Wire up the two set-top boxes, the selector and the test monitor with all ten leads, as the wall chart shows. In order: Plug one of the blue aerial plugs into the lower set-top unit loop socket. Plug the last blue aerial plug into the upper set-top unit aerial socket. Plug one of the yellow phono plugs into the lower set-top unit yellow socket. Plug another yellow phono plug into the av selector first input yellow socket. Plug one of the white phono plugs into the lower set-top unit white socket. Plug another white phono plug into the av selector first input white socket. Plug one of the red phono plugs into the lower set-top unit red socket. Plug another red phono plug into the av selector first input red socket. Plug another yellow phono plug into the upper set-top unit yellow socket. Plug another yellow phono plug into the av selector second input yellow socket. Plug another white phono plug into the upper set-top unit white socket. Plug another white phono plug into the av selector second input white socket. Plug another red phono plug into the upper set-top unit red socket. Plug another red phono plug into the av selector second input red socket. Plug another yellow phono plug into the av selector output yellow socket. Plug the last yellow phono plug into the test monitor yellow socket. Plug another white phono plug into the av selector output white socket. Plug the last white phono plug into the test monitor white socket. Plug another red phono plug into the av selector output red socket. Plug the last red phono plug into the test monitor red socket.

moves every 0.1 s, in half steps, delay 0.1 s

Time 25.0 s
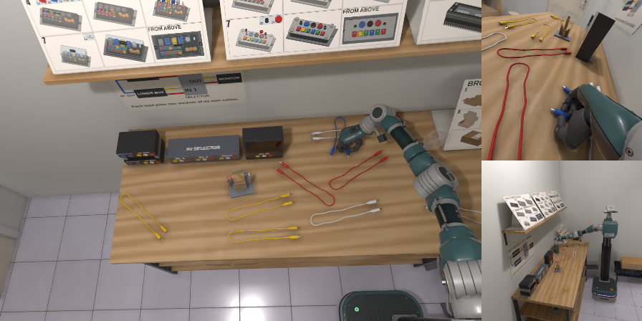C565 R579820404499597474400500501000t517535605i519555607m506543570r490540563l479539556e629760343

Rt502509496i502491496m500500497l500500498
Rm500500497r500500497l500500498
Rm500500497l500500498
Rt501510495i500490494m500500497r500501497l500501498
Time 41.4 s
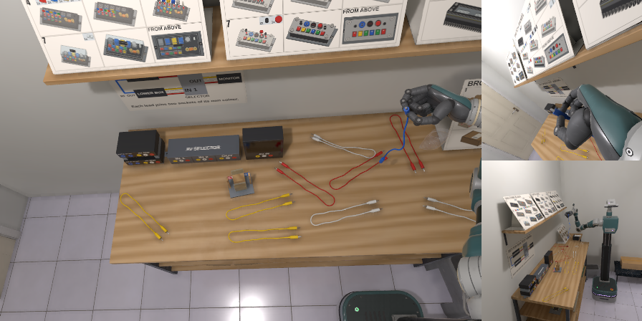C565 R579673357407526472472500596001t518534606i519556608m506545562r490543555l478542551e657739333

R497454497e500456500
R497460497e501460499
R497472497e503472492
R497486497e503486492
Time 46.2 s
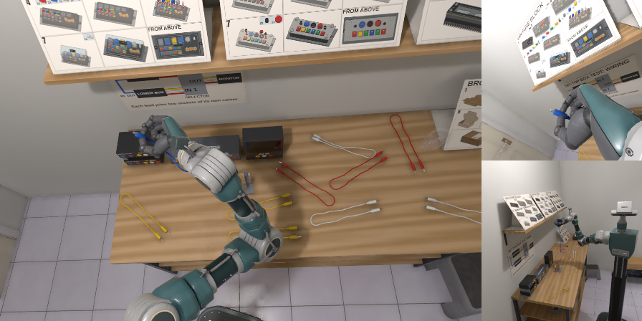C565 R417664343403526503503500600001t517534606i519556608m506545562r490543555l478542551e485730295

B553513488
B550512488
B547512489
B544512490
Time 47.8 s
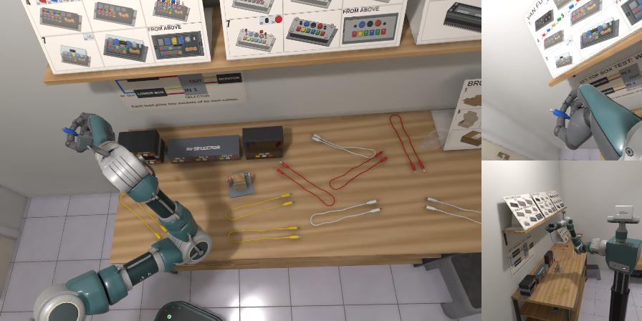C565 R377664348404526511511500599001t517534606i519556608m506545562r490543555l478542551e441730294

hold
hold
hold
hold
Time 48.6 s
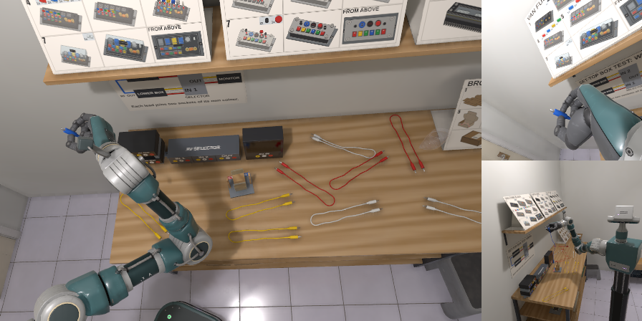C565 R377664348404526511511500599001t517534606i519556608m506545562r490543555l478542551e441730294

R523542496497506494500
R541568492496510493500
R551584491495514491500
R559594490493516490500
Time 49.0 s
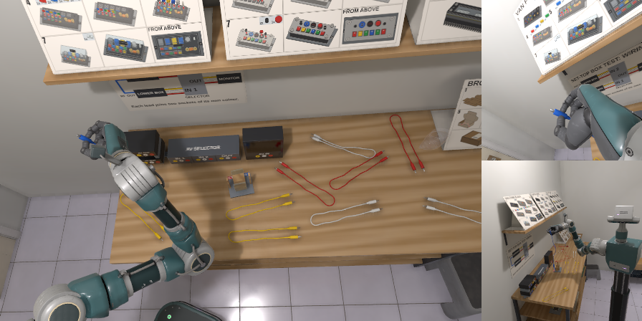C565 R386677347406530517519502598001t517534606i519556608m506545562r490543555l478542551e442739283

R556594490492514488500t501507497i501494497
R554596492492514488500t501505497i501495497
R554594492492514491500
R554594492492514491500
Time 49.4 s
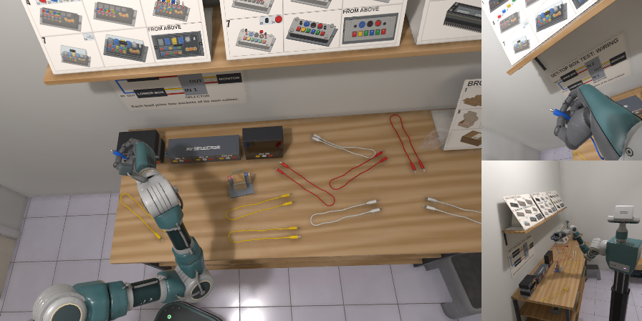C565 R399698346411538526530506595001t517535606i519556608m506545562r490543555l478542551e439750266

R556592493492514491500t501507497i501494497
R554592492491514490500t502508496i502492496
R551590491491514490500t501505498i501495498
R546590494492514491500t501506497i501494497
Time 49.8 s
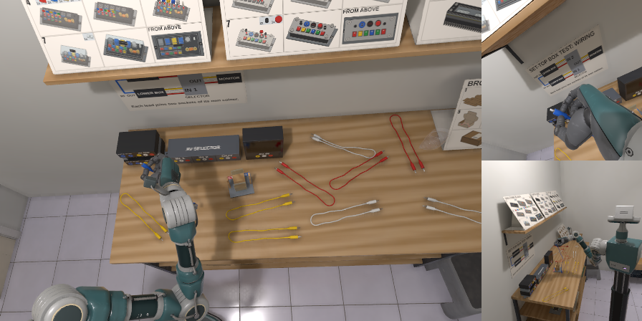C565 R411717345417545532540509591001t518535606i519556608m506545562r490543555l478542551e435757252

R537592496492514491500t501505498i500495497
R521594497492512491500t501506498i501494497
R507596499493510493500t501507497i501493496
R491596502493510495500t501506497i501494497e449532473
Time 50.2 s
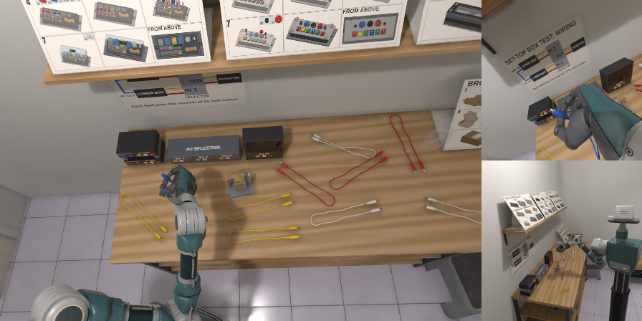C565 R418738345422551537548511587001t518535606i519556608m506545562r490543555l478542551e427763242

R480592505493510495500e446532479
R474590504493508493500e449528479
R473588503493508493500t501507497i501493496e434532489
R470586503492510494500t501505498i501495497e431530492
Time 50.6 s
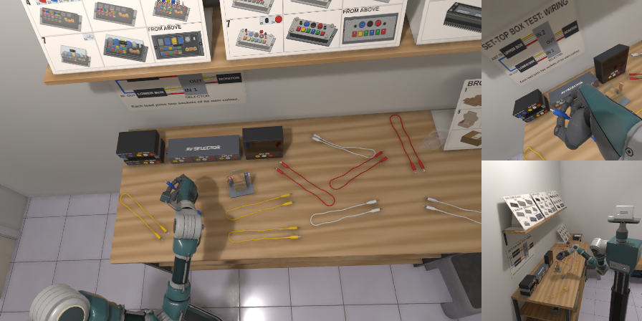C565 R414757347427556539555513583001t518535606i519556608m506545562r490543555l478542551e415770238

R463586506489512494500t501506498i501494497e438524491
R449580509484518491500t501505498i501495497
R433568509479524489500t501506497i501494497
R417552512474528486500t501507496i501493496e434522519
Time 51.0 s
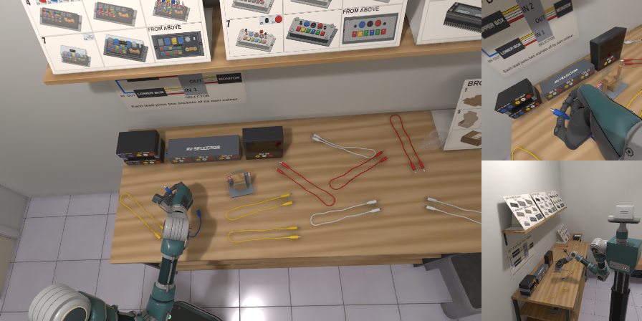C565 R405774349435564542565519573001t518534606i519556608m506545562r490543555l478542551e400775237

R407542513470532484500t501509496i502492495e460514530
R406536515467534487500t501510495i502491494e485508546
R407534513467534490500t501511495i502490494e491506562
R409532515466532493500t502512494i502489493e463510576
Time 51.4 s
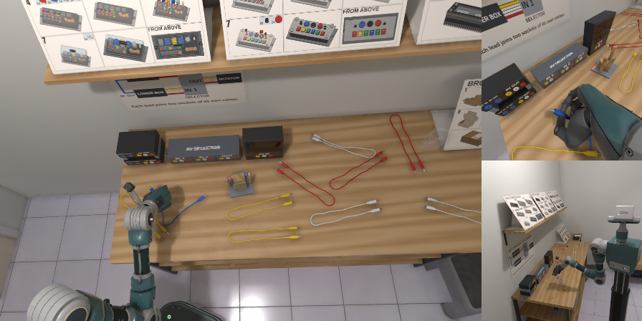C565 R386784352450577539582528550000t518535606i519556608m506545562r490543555l478542551e394777245

R407530513468532494500e430508581
R407530513468530497500
R413532517469528501500
R428540522471526504500t501509496i502490495
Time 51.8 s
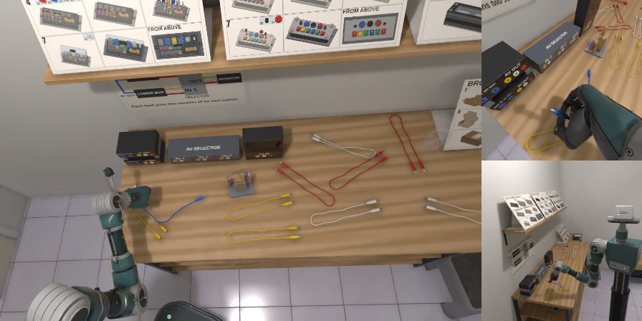C565 R367792356458586530591536523000t518535606i519556608m506545562r490543555l478542551e378778261

R446548527474522504500t501508496i502491495
R469550528480516505500t501507497i502493496
R486544526487512504500t501508496i501491495
R498534518491508502500t501510495i501490494
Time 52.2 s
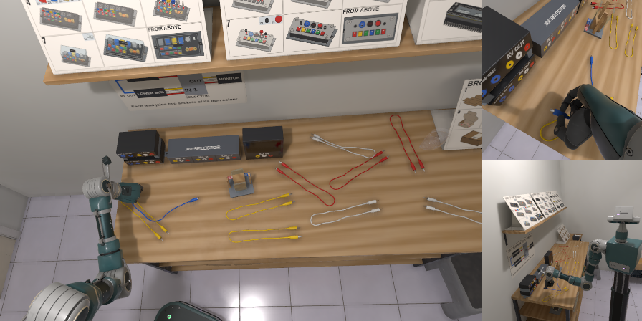C565 R359803362459588523591541505000t518535606i519556608m506545562r490543555l478542551e367775270

R501522513496506501500t501511494i501489493
R503510506499502501500t501507497i502492496
Rt501504498i499495497
R500498497t502505498
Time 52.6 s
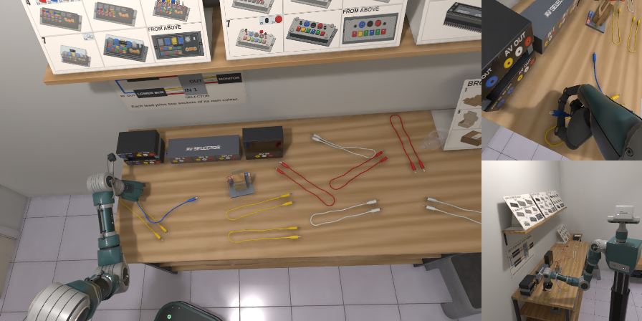C565 R359806364459588521591542502000t517535606i521555608m506545562r490543555l478542551e367774273

Ri498495497
hold
hold
R503498497
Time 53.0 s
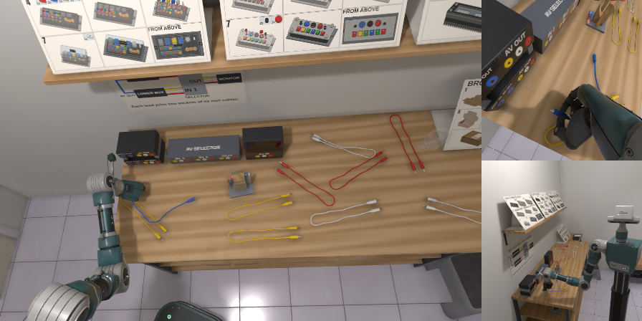C565 R359806364459588522591542502001t518534606i519556608m506545562r490543555l478542551e367774272

hold
R503496497
hold
hold
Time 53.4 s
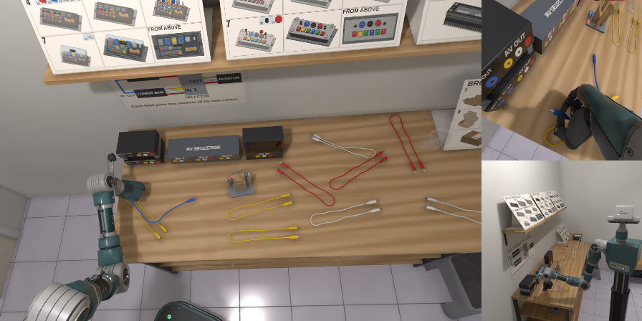C565 R359805364459588522591542502001t518534607i519556608m506545562r490543555l478542551e367774273

hold
R501504513e506496516
R498512528500502500500e504492529
R496518544
R494520551501502501500
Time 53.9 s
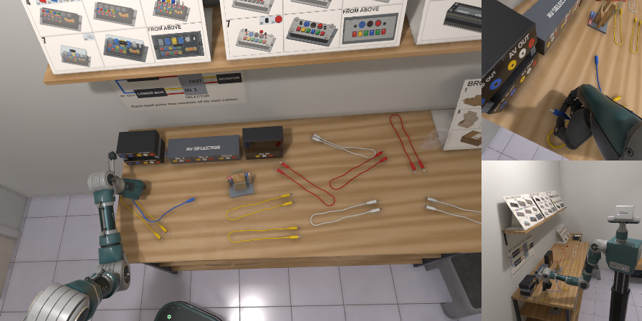C565 R359807368459588522591542501001t518534607i519556608m506545562r490543555l478542551e367773278

R497518554t501506497
R499516550t501507496i501494497
R499510544500502500500t501508496i501493496
R498506537t501509496
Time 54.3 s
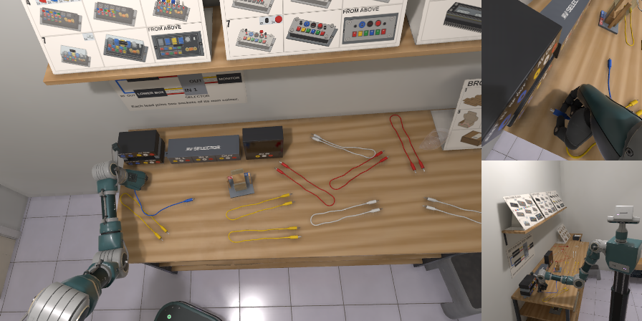C565 R358812380458588522590543501001t518534606i519556608m506545562r490543555l478542551e365769287

R500502527t502510495i502491495
R502500517t501506497i501494497
R501498507t501504498i501496498
R501498501
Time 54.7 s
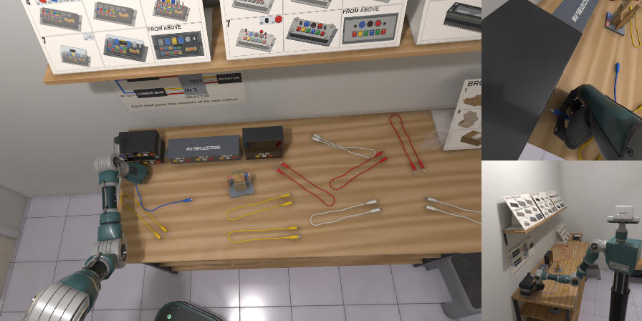C565 R358813386459588522590543500000t518535606i519556608m506545562r490543555l478542551e365766291

hold
hold
R501496501
R501496507499502499500
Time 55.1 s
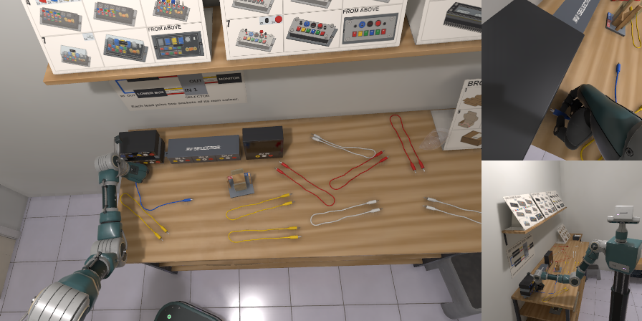C565 R358813386459588522590543500001t518534606i519556608m506545562r490543555l478542551e365766292

R501496513
R501498513
R502498511
R501498507
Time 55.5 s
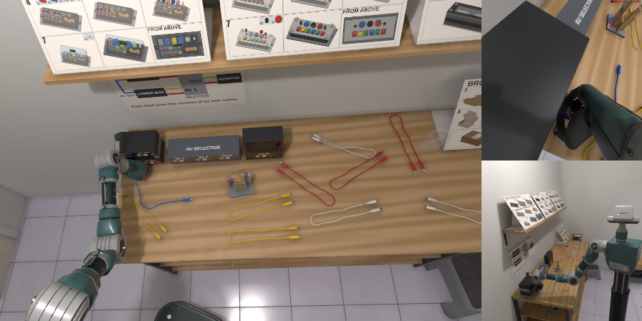C565 R358812389459589522591542499001t518534606i519556608m506545562r490543555l478542551e365764295

R501496507i501495497
R500498508t501506497i501494497
R500498508t501507497i501493496
Rt501508496i501492495
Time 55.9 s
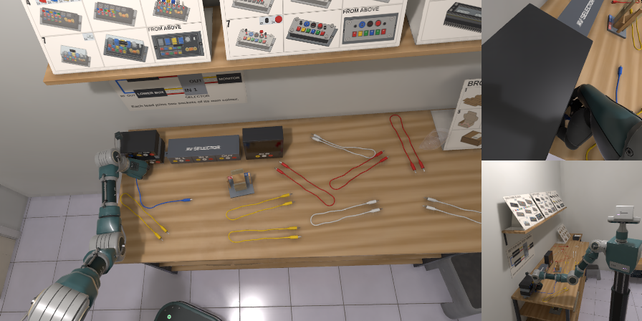C565 R358813390459589522591542499001t517535606i519556608m506545562r490543555l478542551e364763296

Rt503509496i502491495
Rt503510495i502490494
hold
Rt503511495i502489493
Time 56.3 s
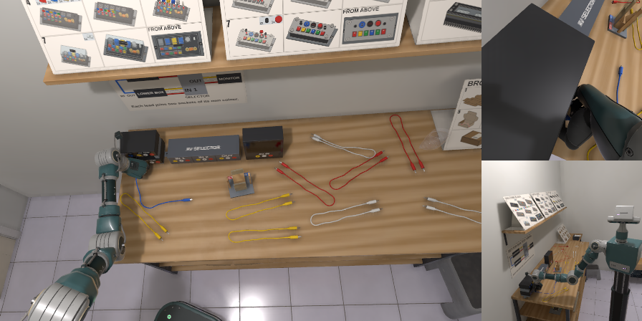C565 R358813390459589522591542499000t517535606i519556608m506545562r490543555l478542551e364763296

R502498496t503512494i502488493
R502498487
R503498476i501487492
R502496466t502511495i498489493
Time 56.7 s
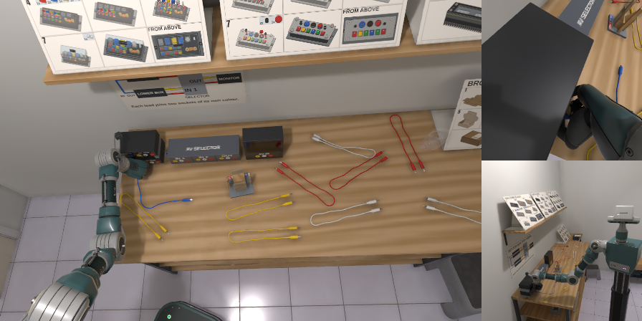C565 R358812389459589522591542499000t517535606i524555608m506545562r490543555l478542551e365764294

R501494456500498500500t502507496i496492495
R504494451t502505498i499494497
R504494451501498501500
R504492453501496501500t501506497
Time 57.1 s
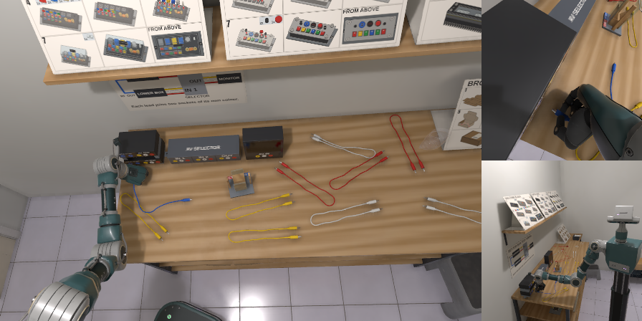C565 R358812380459589522591542500000t518535606i519556608m506545562r490543555l478542551e365769285

R502492460
R503496470
R502496482e510504491
hold
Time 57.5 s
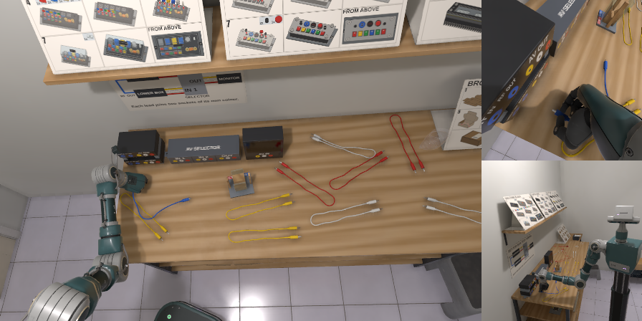C565 R359811373458588522591542501001t518535606i519556608m506545562r490543555l478542551e366772280

hold
hold
R525496489502500496500
R554492476502500490500
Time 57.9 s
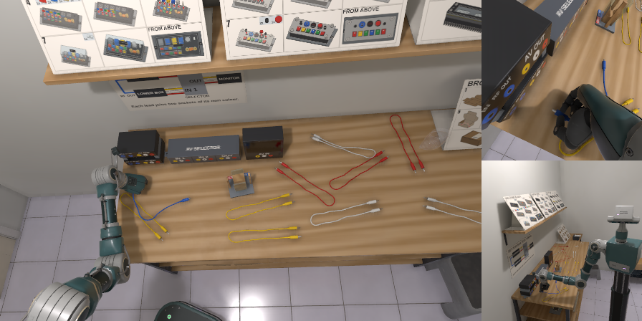C565 R359810373459588522591542502001t518535606i519556608m506545562r490543555l478542551e368772279

R587488462501500483500
R609484454503500479500
R620484448503500476500
R620486448503500476500t500507497i501493496e572510454
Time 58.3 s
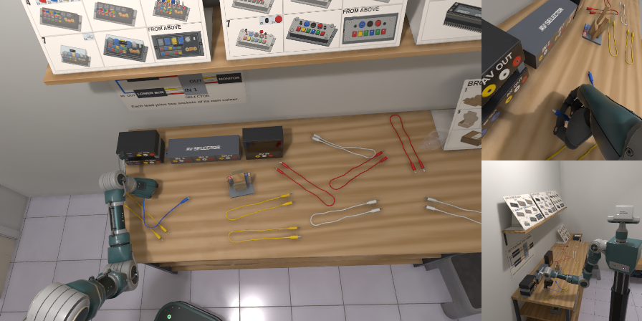C565 R379808365471593524595530502001t519535606i519556608m506545562r490543555l478542551e379776270

R617488451501500477500t501509496i502492495e573506456
R613490452501500477500t500507497i501493496e569502454
R607500455503502479500t500506497i501494496e561500451
R603512456503502479500e554496449
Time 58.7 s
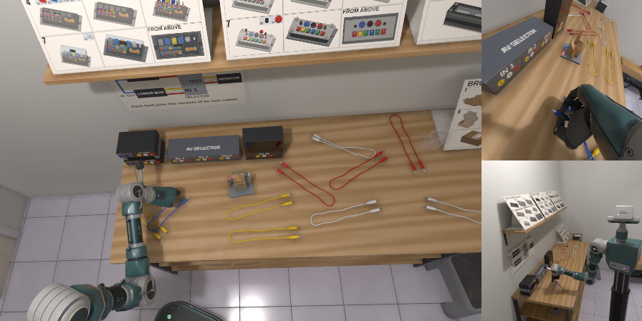C565 R404805355487596525599513502000t518535606i519556608m506545562r490543555l478542551e394777259

R589528461502500482500e544494453
R571540468502500485500
R544544480
R520538490500500494500
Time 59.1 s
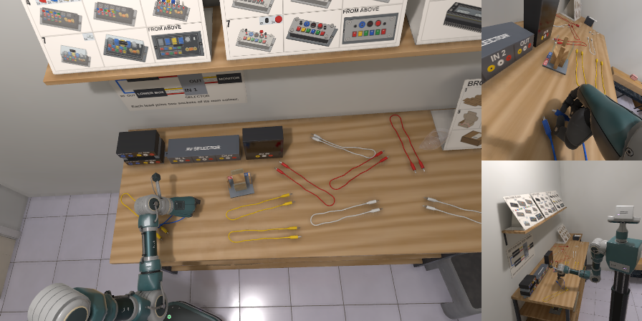C565 R422812348498597526600501502000t518535606i519556608m506545562r490543555l478542551e400776250

R504528496
R497518497
R497508497
hold
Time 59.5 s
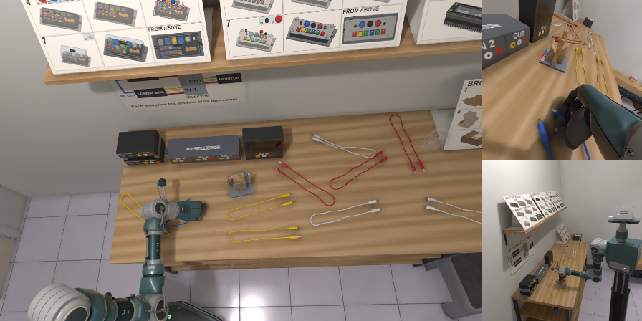C565 R423817347500597526600500502000t518535606i519556608m506545562r490543555l478542551e400776250

hold
hold
R499500499499500501500
R497502500497502500500
R497506500
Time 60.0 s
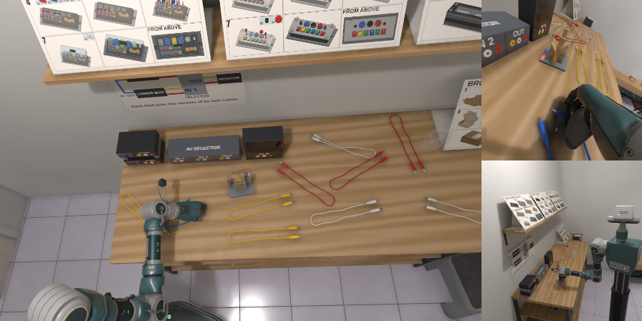C565 R423818347499597525600500502000t518535606i519556608m506545562r490543555l478542551e400776250

R499508499
R499510496
R499498499
Rt500507497i501493496
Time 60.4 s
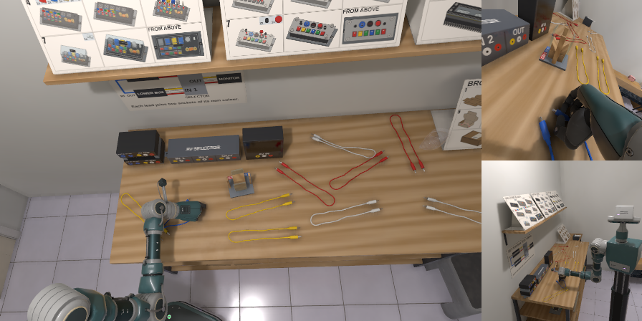C565 R423819347500597525600500501000t518535606i519556608m506545562r490543555l478542551e399776251

R500498497
hold
R500498497
hold
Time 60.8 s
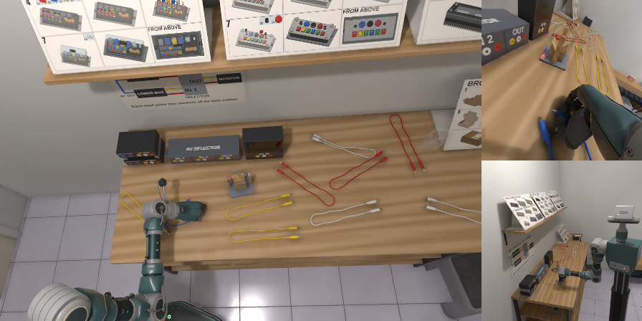C565 R423818347500597525600500501000t518535606i519556608m506545562r490543555l478542551e399776250

Rt500505498i501494497
R499498499t500502499i500498499
Rt500499500i500501500
Rt500499500
Rt500498500i500502500
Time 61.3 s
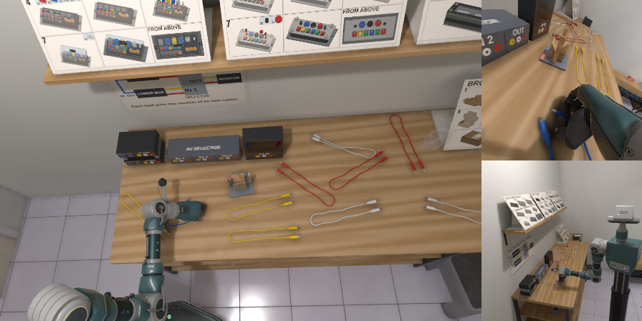C565 R423818347500597525600500501002t518534606i518557608m506545562r490543555l478542551e399776250

Rt500497501i500502500
Rt500494501i499507499m500500502r500499501l500499501
Rt499492500i499508499m500499506r500499502l500500503
Rt499495500i499506500m500498507r500499505l501498505
